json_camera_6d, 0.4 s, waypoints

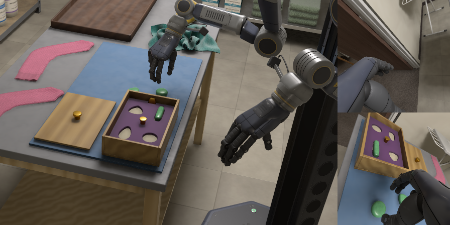R -18 -127 1816, -8 82 57, -61 41 -68, 53, tips 15 13 125, 23 80 126, 6 81 126, -10 41 66, -22 39 60. L 175 85 1204, -8 82 57, 93 -15 34, 96, tips 15 12 123, 21 -106 124, 4 -106 125, -13 -107 122, -28 -104 102. Base. Camera 1025, 8 -82 -57
{"right": {"position": [-0.018, -0.127, 1.816], "rotation": [0.786, 0.401, -0.471, -0.613, 0.406, -0.678], "gripper": 0.053, "thumb": [0.015, 0.013, 0.125], "index": [0.023, 0.080, 0.126], "middle": [0.006, 0.081, 0.126], "ring": [-0.010, 0.041, 0.066], "little": [-0.022, 0.039, 0.060]}, "left": {"position": [0.175, 0.085, 1.204], "rotation": [-0.364, -0.559, 0.745, 0.928, -0.147, 0.343], "gripper": 0.096, "thumb": [0.015, 0.012, 0.123], "index": [0.021, -0.106, 0.124], "middle": [0.004, -0.106, 0.125], "ring": [-0.013, -0.107, 0.122], "little": [-0.028, -0.104, 0.102]}, "base": [0.000, 0.000, 0.000]}

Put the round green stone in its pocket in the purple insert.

{"right": {"position": [-0.020, -0.112, 1.835], "rotation": [0.816, 0.385, -0.431, -0.572, 0.431, -0.698], "gripper": 0.053, "thumb": [0.015, 0.013, 0.125], "index": [0.023, 0.081, 0.126], "middle": [0.006, 0.081, 0.126], "ring": [-0.010, 0.040, 0.065], "little": [-0.021, 0.039, 0.060]}, "left": {"position": [0.175, 0.084, 1.204], "rotation": [-0.364, -0.559, 0.745, 0.928, -0.146, 0.344], "gripper": 0.096, "thumb": [0.015, 0.012, 0.123], "index": [0.021, -0.106, 0.124], "middle": [0.004, -0.106, 0.125], "ring": [-0.013, -0.107, 0.122], "little": [-0.028, -0.104, 0.102]}, "base": [0.000, 0.000, 0.000]}
